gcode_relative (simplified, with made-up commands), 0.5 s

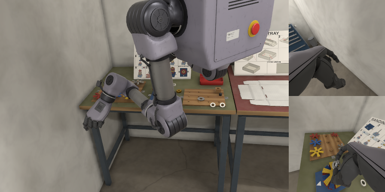R 585 -148 929, -8 40 -91, 99 11 -4, 12, tips 16 27 108, 22 62 110, 5 45 63, -12 43 56, -28 40 51. L 362 360 910, 33 11 -94, 41 -91 4, 36, tips 15 -12 125, 24 -82 126, 5 -43 74, -11 -40 66, -27 -38 59. Base. Camera -515 569 1494, 77 -42 -47, -53 -85 -10

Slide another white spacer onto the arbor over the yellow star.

T1 G91 G1 X-0.2 Y0.2 Z-50.1 A0.0 B0.0 C0.0 S0.0
T1 M100 (thumb) 0.0 2.0 0.0
T1 M100 (index) -1.1 -2.5 -1.3
T2 G91 G1 X0.0 Y0.0 Z0.0 A0.0 B0.0 C0.0 S36.2
